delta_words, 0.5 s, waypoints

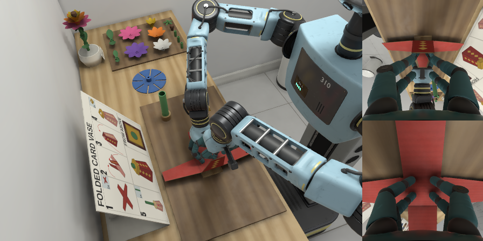R 30 842 505, 11 93 -36, 95 0 31, 27, tips 19 -21 131, 19 22 131, -19 22 131, -19 -22 131. L 51 692 438, -9 95 29, -95 0 -31, 27, tips 19 22 131, 19 -22 131, -19 -22 131, -19 22 131. Base. Camera 882, -6 78 62, 100 7 0

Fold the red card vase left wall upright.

R down 1 ccw 1 open 19t499485501i500514501m500512500r500488500 L left 1 down 1 tipaway 0 close 1t500500500i500500500m500500499r500500499 B500500500
